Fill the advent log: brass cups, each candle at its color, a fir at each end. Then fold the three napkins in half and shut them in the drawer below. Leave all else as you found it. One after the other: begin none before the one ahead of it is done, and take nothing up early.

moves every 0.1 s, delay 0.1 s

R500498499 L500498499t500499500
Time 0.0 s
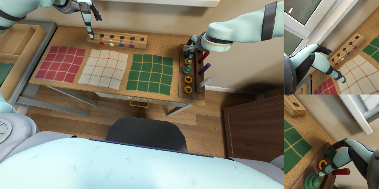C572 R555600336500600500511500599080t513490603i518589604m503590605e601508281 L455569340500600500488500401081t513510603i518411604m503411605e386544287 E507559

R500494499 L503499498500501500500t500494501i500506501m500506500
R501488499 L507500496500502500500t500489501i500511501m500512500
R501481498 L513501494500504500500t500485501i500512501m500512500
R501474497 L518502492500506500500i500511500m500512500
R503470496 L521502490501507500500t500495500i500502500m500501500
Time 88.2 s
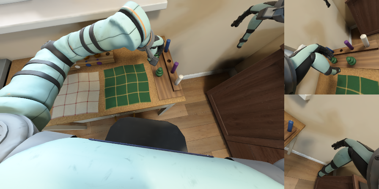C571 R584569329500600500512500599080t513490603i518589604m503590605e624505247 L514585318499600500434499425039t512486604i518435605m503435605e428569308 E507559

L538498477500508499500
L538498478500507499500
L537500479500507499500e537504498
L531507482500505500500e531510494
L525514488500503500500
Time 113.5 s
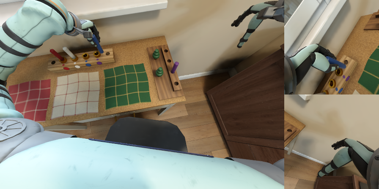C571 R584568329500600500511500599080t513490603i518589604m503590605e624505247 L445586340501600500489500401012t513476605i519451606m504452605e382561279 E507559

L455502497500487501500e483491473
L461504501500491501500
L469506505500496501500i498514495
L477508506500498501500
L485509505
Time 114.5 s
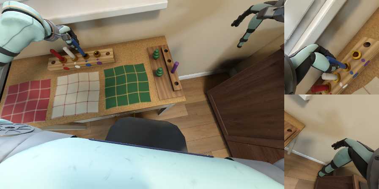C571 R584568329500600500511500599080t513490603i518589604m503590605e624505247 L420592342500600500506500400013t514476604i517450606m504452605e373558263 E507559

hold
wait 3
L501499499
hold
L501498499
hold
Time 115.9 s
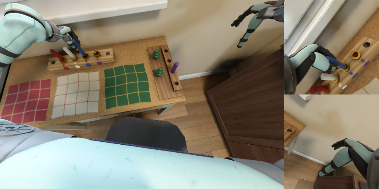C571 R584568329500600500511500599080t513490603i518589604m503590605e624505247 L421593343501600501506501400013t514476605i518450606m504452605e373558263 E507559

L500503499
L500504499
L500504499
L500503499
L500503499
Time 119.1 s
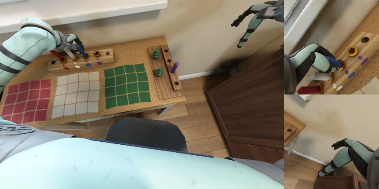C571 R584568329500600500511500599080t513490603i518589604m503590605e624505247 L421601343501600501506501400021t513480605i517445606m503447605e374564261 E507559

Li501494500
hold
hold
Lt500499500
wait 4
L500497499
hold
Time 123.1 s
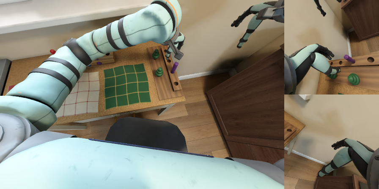C571 R584569329500600500512500599080t513490603i518589604m503590605e624505247 L532586322499600500429499430039t513486605i518435606m503435605e444568309 E507559

L516517494
L507517497501501499500
L502513499
L500508499
L499503499
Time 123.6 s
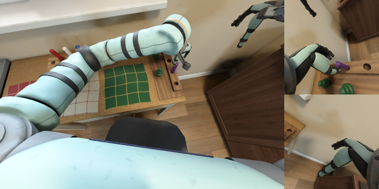C572 R584568329500600500511500599080t513490603i518589604m503590605e624505247 L539594321500600500427500431039t513486605i518435606m503435605e451573307 E507559

hold
hold
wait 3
L498498499
hold
L498499499
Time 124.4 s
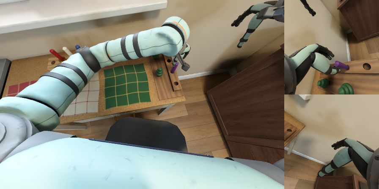C572 R584568329500600500511500599080t513490603i518589604m503590605e624505247 L539595321500600500427500431039t513486605i518435606m503435605e451574306 E507559

hold
hold
L499503499
L499508499
L499512499
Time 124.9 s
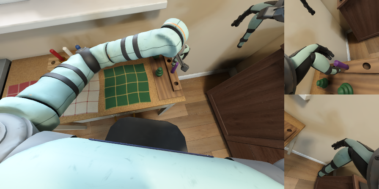C572 R584568329500600500511500599080t513490603i518589604m503590605e624505247 L539597321500600500427500431039t513486605i518435606m503435605e450575306 E507559

L499514499
L499515499
L499514500
L499510500
L499506499
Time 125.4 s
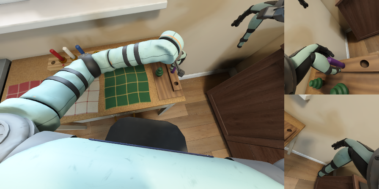C572 R584568329500600500511500599080t513490603i518589604m503590605e624505247 L539605321500600500427500431039t513486605i518435606m503435605e449580304 E507559

hold
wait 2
Lt500494500i500506500m500505500
hold
Lt500494500i500506500m500505500
Lt500494500i500506500m500505500
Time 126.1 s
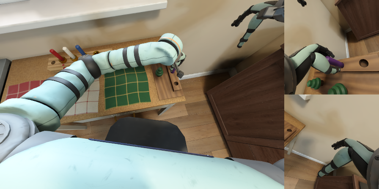C572 R584568329500600500511500599080t513490603i518589604m503590605e624505247 L539606321500600500427500431032t513483605i518439606m503438605e449581303 E507559

Lt500495500i500506500m500505500
Lt500495500i500506500m500505500
Lt500495500i500506500m500505500
Lt500494500i500506500m500505500
Lt500499500i500502500m500505500
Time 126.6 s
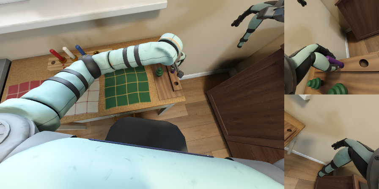C572 R584568329500600500511500599080t513490603i518589604m503590605e624505247 L539606321500600500427500431018t513476605i518446606m503445605e449580303 E507559

Lt500499499i500501499m500506500
Lm500506500
Lt500492498i500506498m500501499
Lt501486496i499509498m500501498
Lt501483496i499510498m500502498
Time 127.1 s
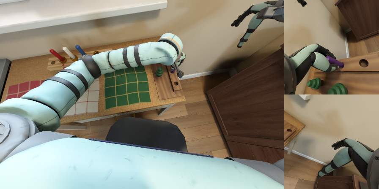C572 R584569329500600500511500599080t513490603i518589604m503590605e624505247 L539606321500600500427500431014t513476605i518448605m503451606e449580303 E507559

Li499510497
Lm501504498
Li499512496
hold
Lt502485495
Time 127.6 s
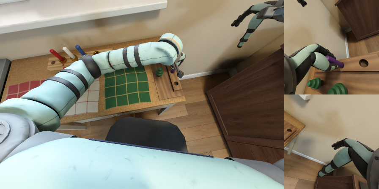C571 R584568329500600500511500599080t513490603i518589604m503590605e624505247 L539606321500600500427500431012t512474605i518448606m503450605e449580303 E507559

L499496499t502484495
L499490499
L499483499m500505498
L499477499t502483495i500512496
L498472499t502483494
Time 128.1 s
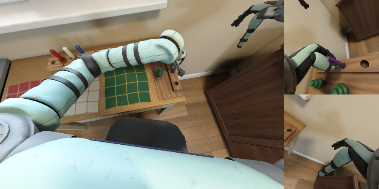C572 R584568329500600500511500599080t513490603i518589604m503590605e624505247 L539603321500600500427500431012t513474605i518448606m504450605e450579304 E507559

L497466499i499513495
L489466500
L477470503499499500500t503483494i498514495
L466479505500497500500t503482494
L460489507500495500500
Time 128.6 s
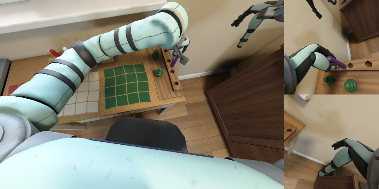C571 R584569329500600500511500599080t513490603i518589604m503590605e624505247 L533587322500600500428500431011t512473605i518448606m503451605e447569309 E507559

L457495508500493500500i499515495e465501498
L456498509500492501500e464502495
L456499509499491501500e463500493
L456499509499491500500
L455499509500492500500
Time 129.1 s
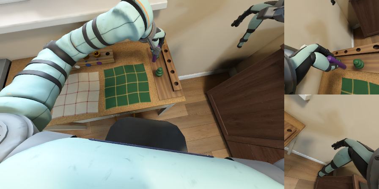C571 R584569329500600500511500599080t513490603i518589604m503590605e624505247 L511584326500600500438500422011t513473605i518448606m503451605e427569307 E507559

L455499509500492501500
L456500509500490501500
L458500510500488500500e469499485
L458500510500486500500e471499484
L458501509500485501500e472495484
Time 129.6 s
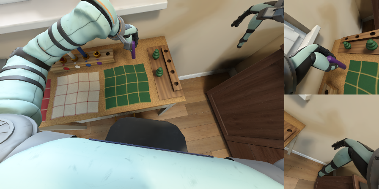C571 R584569329500600500511500599080t513490603i518589604m503590605e624505247 L487584332501600500453501412011t513473605i518448606m503451605e407567300 E507559

L458501509500485501500e474493483
L458501510500484501500e476493482
L458501510500484500500e478493482
L458501510500484500500e479493482
L458501510500484501500e481493483
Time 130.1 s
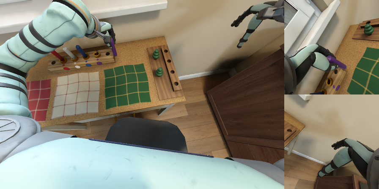C571 R584569329500600500511500599080t513490603i518589604m503590605e624505247 L463585338501600500481500402011t513473605i518448606m503451605e391564289 E507559

L459501510500485501500
L462503510500488500500
L467505509500493500500
L475507508500497501500
L483507506
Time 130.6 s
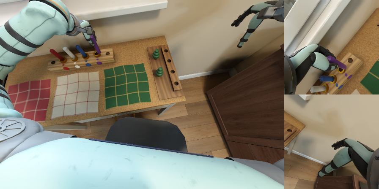C572 R584568329500600500511500599080t513490603i518589604m503590605e624505247 L441588343501600499505499400011t513473605i518448606m503451605e382559279 E507559

L490506503
L495504501
L497502500
hold
hold
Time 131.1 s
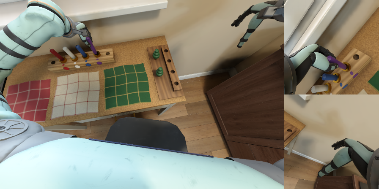C572 R584568329500600500511500599080t513490603i518589604m503590605e624505247 L436591345500600499506499400011t513473605i518448606m503451605e380561275 E507559

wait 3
L502499499
hold
hold
Lt504482494i498516494m500503499
hold
